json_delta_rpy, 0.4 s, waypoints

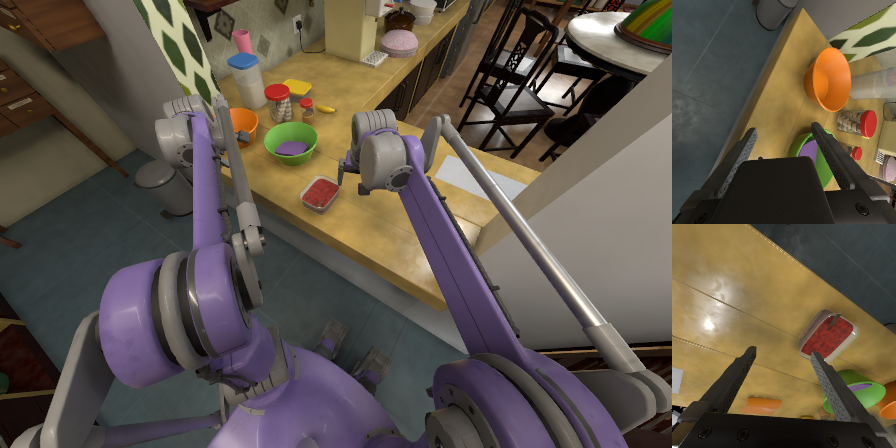R 416 228 145, 22 20 -95, -43 90 9, 80. L 300 615 171, 37 44 -82, 69 46 56, 80. Camera 18 37 639, 44 29 -85, 55 -84 0

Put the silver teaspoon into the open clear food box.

{"right": {"position": {"x": 9.8, "y": -13.2, "z": 7.1}, "rotation": {"roll": 2.7, "pitch": -3.3, "yaw": -1.7}}, "left": {"position": {"x": 0.2, "y": 0.2, "z": -0.3}}}
